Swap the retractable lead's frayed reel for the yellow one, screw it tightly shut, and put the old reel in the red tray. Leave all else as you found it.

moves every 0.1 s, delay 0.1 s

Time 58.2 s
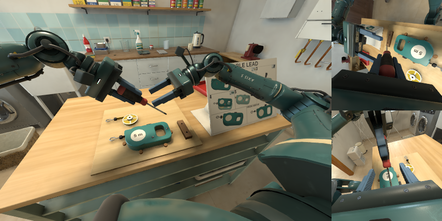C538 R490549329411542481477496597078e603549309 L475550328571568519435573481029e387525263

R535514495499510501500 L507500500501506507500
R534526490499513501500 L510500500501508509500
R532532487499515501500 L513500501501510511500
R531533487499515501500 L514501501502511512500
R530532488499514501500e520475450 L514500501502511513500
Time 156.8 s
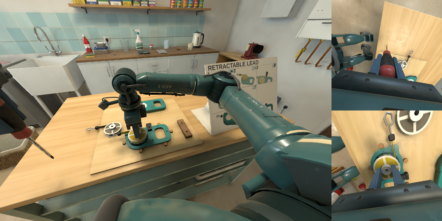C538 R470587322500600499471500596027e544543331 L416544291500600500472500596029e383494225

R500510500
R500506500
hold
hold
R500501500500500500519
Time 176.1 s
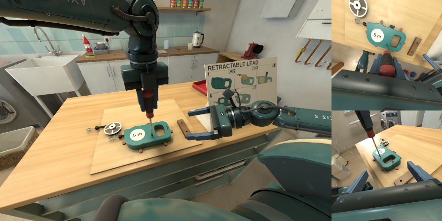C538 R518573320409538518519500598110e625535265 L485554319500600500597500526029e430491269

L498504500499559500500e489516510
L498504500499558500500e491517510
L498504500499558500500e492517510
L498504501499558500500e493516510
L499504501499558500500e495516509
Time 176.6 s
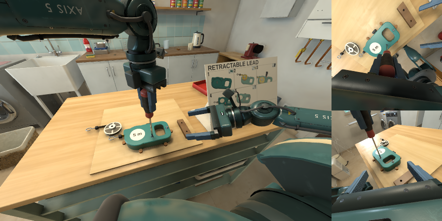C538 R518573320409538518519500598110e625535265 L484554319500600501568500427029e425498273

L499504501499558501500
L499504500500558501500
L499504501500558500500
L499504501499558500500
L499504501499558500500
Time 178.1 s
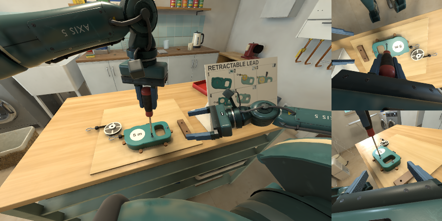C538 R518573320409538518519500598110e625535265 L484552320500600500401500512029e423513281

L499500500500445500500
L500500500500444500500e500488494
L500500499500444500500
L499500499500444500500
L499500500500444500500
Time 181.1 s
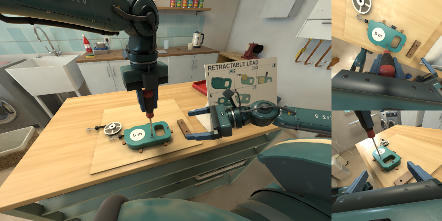C538 R518573320409538518519500598110e625535265 L485554319500600500593500536029e432489267

L498504500499558500500
L498504500499558500500
L498504500499559500500
L498504500499558500500e492515509
L498504501499558500500e494514508
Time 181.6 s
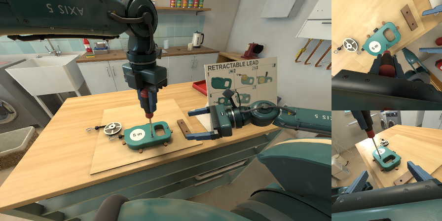C538 R518573320409538518519500598110e625535265 L484554319500600500568500427029e425498273

L499504501499558500500
L499504501499558500500
L499504501500558500500
L499504501500558500500
L499504501500558500500
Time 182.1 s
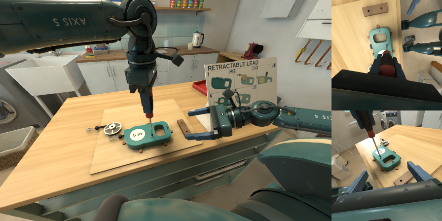C538 R518573320409538518519500598110e625535265 L484554320500600500479500402029e423505277

L499504501499558500500e498512505
L499504501500558500500e499510505
L500504501500558500500
L500504501500558501500
L500504501500558501500
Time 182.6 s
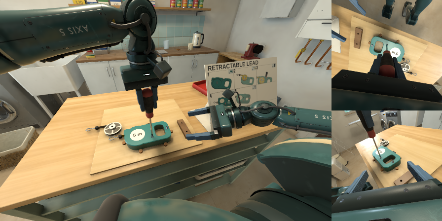C538 R518573320409538518519500598110e625535265 L485554320500600500404500471029e422511280

L500503501500554500500
L499499501500530500500
L499495500500502500500
L499494500500474501500
L499496500500454501500e501488495
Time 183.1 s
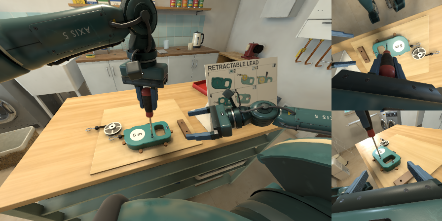C538 R518573320409538518519500598110e625535265 L485553320500600500402500520029e422514281

L500499500500446500500e500487494
L499500500500445500500
L499500500500445500500
L499500500500444500500
L499500499500444500500
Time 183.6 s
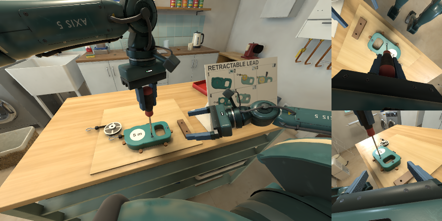C538 R518573320409538518519500598110e625535265 L484552320500600500431500428029e423508279

L500500499500444500500e502486493
L500499499500444500500
L500499499500444501500
L500500499500444501500
L500500499500443500500
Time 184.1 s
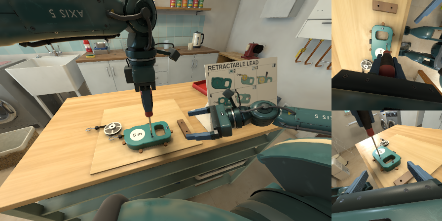C538 R518573320409538518519500598110e625535265 L484552319500600499529499404029e424502275

L501500499501444500500e506485491
L500500500500444501500
L501500500500444501500
L501500500500445500500
L501500500500445500500e510485490
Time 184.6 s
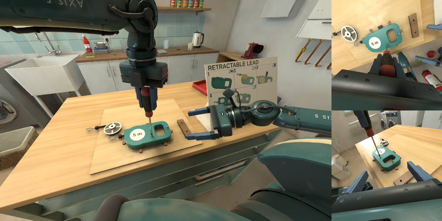C538 R518572320409538518519500598110e625535265 L484552319500600500598500478029e427494271

L500499500500444501500
L501499500500444501500
L501500500500444500500
L500500501500444500500
L500501500500448501500
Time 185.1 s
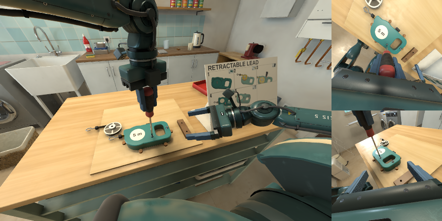C538 R518573320409538518519500598110e625535265 L485552319500600500567500574029e433487266

L500504500500468501500
L500508500500488500500
L500507500
hold
hold
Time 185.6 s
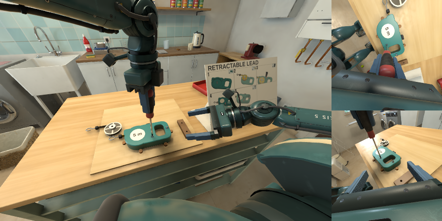C538 R518573320409538518519500598110e625535265 L485554320500600500532500595029e437485264

L500504499499525500500e495504504
L499504499499549500500
L499504499499557500500
L499504499499558500500
L498504499499558500500
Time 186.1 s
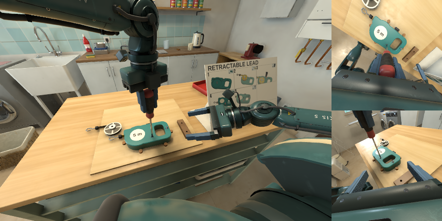C538 R518573320409538518519500598110e625535265 L485554319500600500584500554029e433488266

L498504499499558500500
L498504500499558500500e489515509
L498504500499558500500e491515509
L498504500499558500500e491516509
L498504500499559500500e492516509
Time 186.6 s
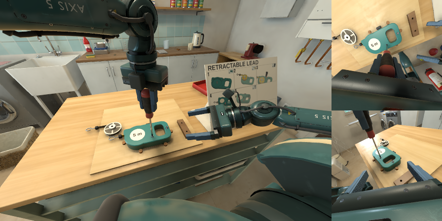C538 R518573320409538518519500598110e625535265 L484554319500600500583500444029e426497272

L498504500499558500500
L499504501499558500500
L499504501499558500500
L499504501500558500500
L499504501500558500500e496513507
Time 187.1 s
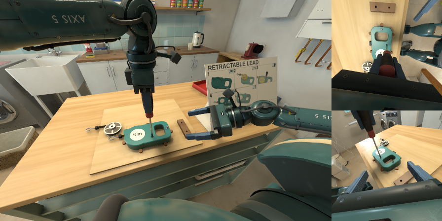C538 R518572320409538518519500598110e625535265 L484554320500600500490500401029e423505277

L499504501500558500500e497512506
L500504501500559500500e498513506
L500504501500559500500e499513506
L500504501500558500500
L500504501500558500500
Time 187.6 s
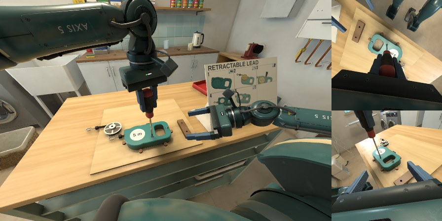C538 R518573320409538518519500598110e625535265 L484554320500600500412500452029e422509279

L500504501500558500500
L500503501500554500500
L500499500500530500500
L500495500500502501500
L499494500500475501500
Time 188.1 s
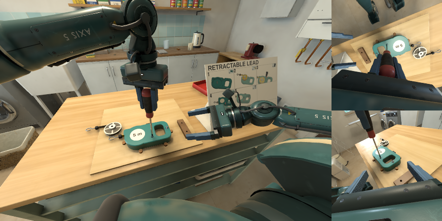C538 R518573320409538518519500598110e625535265 L485554320500600500404500528029e422514281

L499497500500455500500e499489495
L499499500500446500500
L499499500500444500500
L499500500500444500500
L499500500500444500500
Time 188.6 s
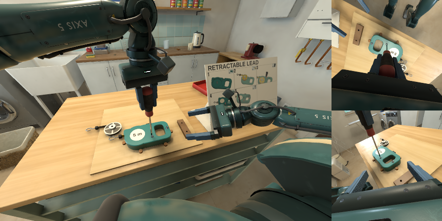C538 R518573320409538518519500598110e625535265 L484553320500600500424500435029e423509279

L499500500500444500500e502487494
L500500499500444500500
L500499499500444500500
L500499499500444500500
L500500499500444501500e505485492
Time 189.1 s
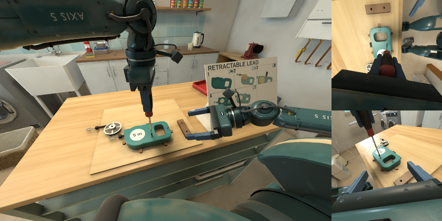C538 R518573320409538518519500598110e625535265 L484552319500600500519500402029e424502275

L500500499500444501500
L501500499500444500500
L501500500500445500500
L501500500500444501500
L501500500500444501500e511484490
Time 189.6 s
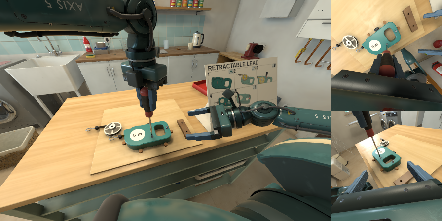C538 R518573320409538518519500598110e625535265 L484553319500600499595500468029e427495271

L501499500500444501500
L500499500500444500500
L500500500500444500500
L501500500500444501500
L501500500500444501500
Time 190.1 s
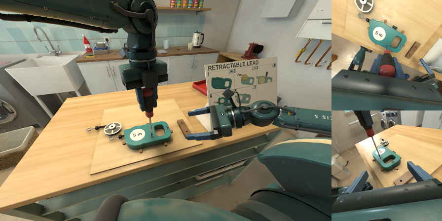C538 R518573320409538518519500598110e625535265 L485553319500600499581500558029e432489267

L501501500500448501500e516487489
L500504500500468500500
L500507500500488500500
L499506500500498500500
hold
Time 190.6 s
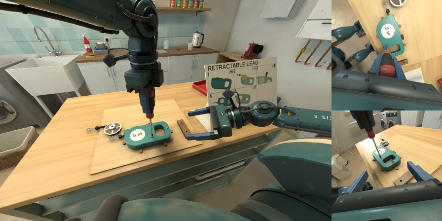C538 R518573320409538518519500598110e625535265 L485554319500600500533500595029e438484263

L500504500
hold
L500504500500505501500
L500504499500524500500
L499504499500546500500
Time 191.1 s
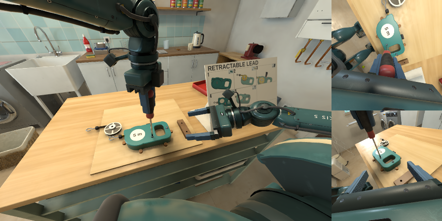C538 R517573320409538518519500598110e625535265 L485554319500600500546500589029e436485264

L499504499499556500500
L499504500499558500500
L499504500499558500500
L498504500499558499500e488515509
L498504500499558499500
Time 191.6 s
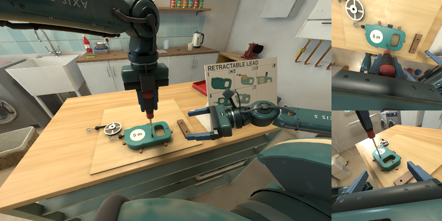C538 R518573320409538518519500598110e625535265 L485554319500600500599500515029e430491269

L499504500500559500500
L499504500500559500500
L498504500499558500500
L499504501499558500500e493515509
L499504501499558500500e494514508
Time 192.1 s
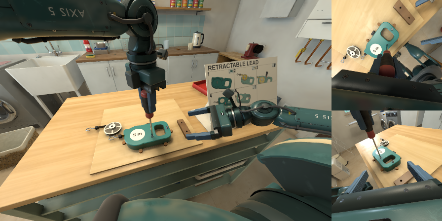C538 R518573320409538518519500598110e625535265 L484554319500600500560500420029e425499273

L499504501499558500500e495515508
L499504501499558500500e495515507
L499504501500559500500e496515507
L499504501500558500500e496515507
L500504501499558500500e498515507
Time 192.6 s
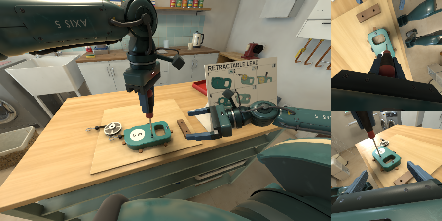C538 R518573320409538518519500598110e625535265 L484554320500600500458500409029e423505277

L500504501499558500500e499513506
L500504501500558500500
L500504500500558500500
L500504501500558500500
L500503501499553500500
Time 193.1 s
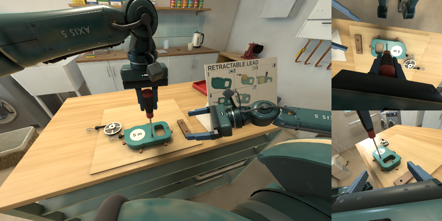C538 R518573320409538518519500598110e625535265 L485554320500600500400500503029e422513281

L500499501499531500500
L500495500500503500500
L499494500500474500500
L499496500500454500500e500488495
L499499500500446500500
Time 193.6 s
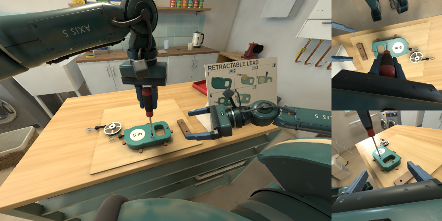C538 R518573320409538518519500598110e625535265 L485553320500600499400500503029e423513281

L499500500500444501500
L499500500500444501500
L500500499500444500500
L500500499500444500500e500487493
L499500499500444500500
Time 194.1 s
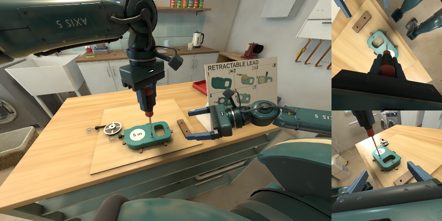C538 R518573320409538518519500598110e625535265 L484553320500600499448499415029e423507278

L500499499500444500500
L500499499500444500500
L500500499500444501500
L500500499500444501500e506485492
L501500500500444501500
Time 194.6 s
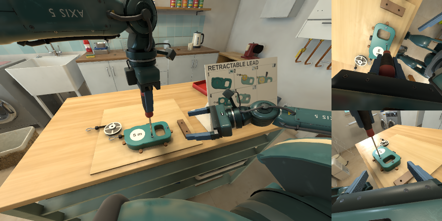C538 R518573320409538518519500598110e625535265 L484553319500600499549499413029e424501275

L501500500501444500500
L500500500501444500500
L500499499500444500500e510485490
L501500499499444501500
L501500500500445501500
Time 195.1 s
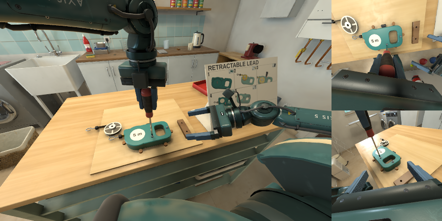C538 R518573320409538518519500598110e625535265 L485553319500600500600500500029e428493270

L501500501500445500500
L501499501500444500500
L500499501500444501500e516486489
L500501500500448501500
L500505500500467500500
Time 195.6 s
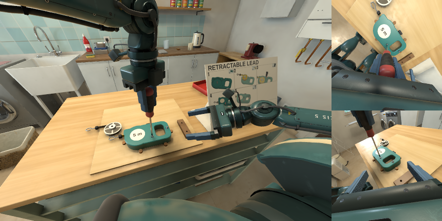C538 R518573320409538518519500598110e625535265 L485553319500600500551500586029e435486265

L500508500500489500500
L500506500
hold
hold
L499504499500524500500
L499504499500548500500
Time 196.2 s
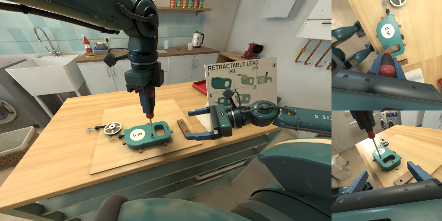C538 R518573320409538518519500598110e625535265 L485554320500600500533500594029e438484263

L499504499499557500500
L499504500499558500500e486514511
L498504499499558500500e487514510
L498504499499558500500e487515510
L498504500499558500500e488516511
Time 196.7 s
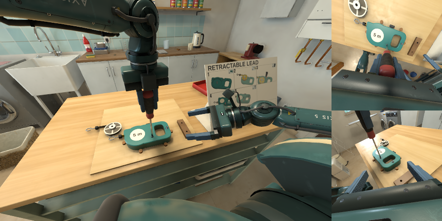C538 R518573320409538518519500598110e625535265 L485554319500600500599500515029e429492269

L498504500499558500500e489516511
L498504500499558500500e490516510
L499504500499558500500e492517509
L499504501499559500500e493517509
L499504501499558500500e494516509
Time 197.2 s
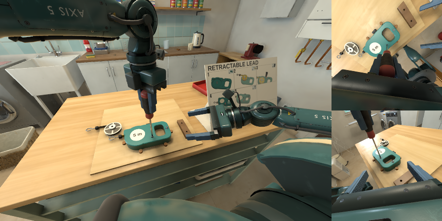C538 R518573320409538518519500598110e625535265 L484554319500600500569500427029e425498273

L499504501499558500500e494516508
L499504501500558500500e495516508
L499504501500558500500e496515507
L499504501500559500500e497514507
L500504501499558500500e497514506
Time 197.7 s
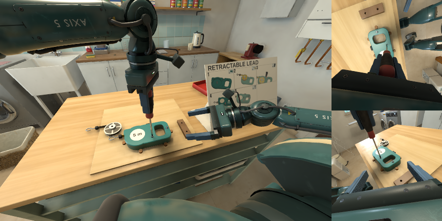C538 R518573320409538518519500598110e625535265 L484554320500600500469500405029e423505277

L500504501499558500500
L500504501500559500500
L500504500500559500500
L500504500500558500500
L500503500500553500500
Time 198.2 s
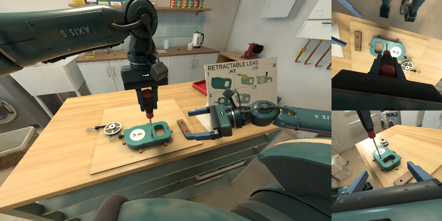C538 R518573320409538518519500598110e625535265 L485554320500600500402500482029e422512280

L500499501499530500500
L500495501499503500500
L499494500500475500500e501490496
L499496499500454501500
L499499500500446501500
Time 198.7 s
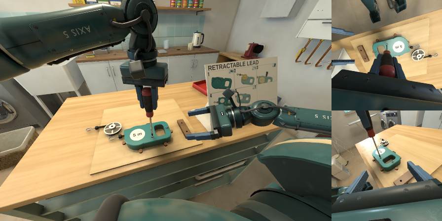C538 R518573320409538518519500598110e625535265 L485553320500600500401500512029e423513280

L499500500500445500500
L499500500500444500500
L499500499500444500500
L500500499500444500500e501486493
L500500499500444500500
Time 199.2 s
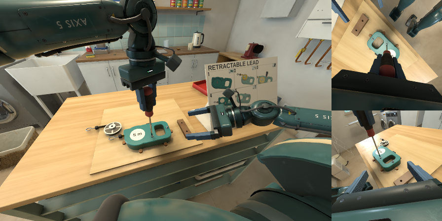C538 R518572320409538518519500598110e625535265 L484553320500600499439499421029e423507278

L500499500500444501500
L499500500500444501500
L500500499501444500500
L500500499501444500500e505484492
L500499499500444500500
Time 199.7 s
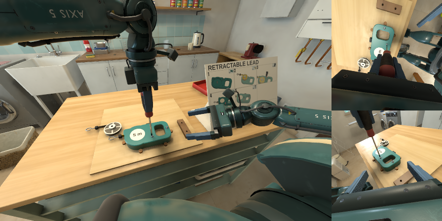C538 R518572320409538518519500598110e625535265 L484553319500600500539500408029e424500274

L501499499500444500500
L501500499500444501500
L501500500500444501500
L501500500500444500500e512485490
L501500500500444500500
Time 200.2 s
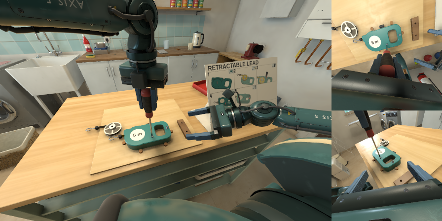C538 R518573320409538518519500598110e625535265 L484553319500600500599500488029e428493270

L501499500500444500500
L500500501500444501500
L500500501500444501500
L501500500500448500500
L500504500500468500500
